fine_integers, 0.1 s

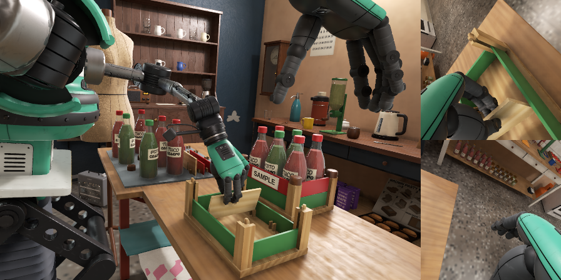R 354 -424 359, 0 1 -100, 94 -35 -1, 96, tips 15 -12 123, 21 106 124, 4 106 125, -13 107 122, -28 104 102. L 408 -130 97, 27 20 -94, -8 98 19, 2, tips 15 -38 124, 23 -54 125, 7 -55 125, -10 -43 56, -22 -41 51. Base. Camera 78 -663 368, 45 87 -21, 89 -45 6
35447,-42431,35873,-25738,-17817,-33,9600,1497,-1199,12308,2110,10568,12423,395,10621,12529,-1254,10671,12162,-2815,10438,10222,40756,-13019,9678,-760,28433,2846,156,1465,-3836,12445,2330,-5449,12507,682,-5535,12536,-1028,-4283,5602,-2183,-4135,5081,0,0,0

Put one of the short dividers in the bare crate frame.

35452,-42334,35914,-25746,-17821,-21,9600,1493,-1193,12310,2112,10562,12425,393,10616,12531,-1256,10666,12164,-2816,10434,10224,40728,-12183,9720,-1027,28507,1036,0,1608,-4926,12106,2218,-4900,12296,580,-5012,12315,-1066,-4239,5560,-2141,-4132,5075,-4,15,0
